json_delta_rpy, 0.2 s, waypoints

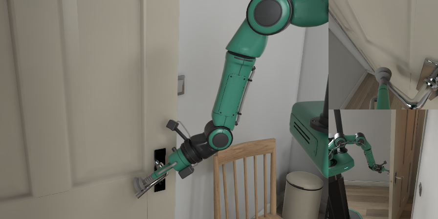R 168 584 927, -4 80 -60, 97 -10 -20, 40. Camera -611 417 1377, 96 11 -27, 12 -99 1

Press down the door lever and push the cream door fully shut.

{"arm": {"position": {"x": 4.2, "y": -15.2, "z": -21.6}, "rotation": {"roll": -1.5, "pitch": 0.2, "yaw": -0.7}}}
